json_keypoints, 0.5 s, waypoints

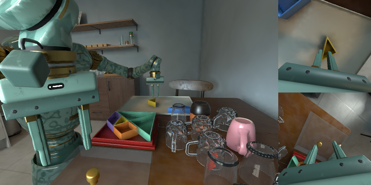R 564 -338 173, 0 -1 -100, -54 -84 1, 50. L 509 350 74, 0 -1 -100, -97 -24 0, 18. Base. Camera 754 -465 310, -39 89 -25, 92 39 -5
{"right": {"points": [564.3, -337.0, 293.0, 583.4, -308.6, 172.8, 545.5, -367.3, 173.2]}, "left": {"points": [509.5, 351.1, 193.8, 490.8, 345.5, 73.9, 527.4, 354.7, 73.7]}, "base": [0.0, 0.0, 0.000]}

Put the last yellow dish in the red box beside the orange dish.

{"right": {"points": [564.1, -337.0, 293.3, 583.2, -308.7, 173.1, 545.3, -367.4, 173.6]}, "left": {"points": [509.9, 350.3, 151.4, 491.1, 346.0, 31.5, 527.7, 355.2, 31.4]}, "base": [0.0, 0.2, 0.000]}
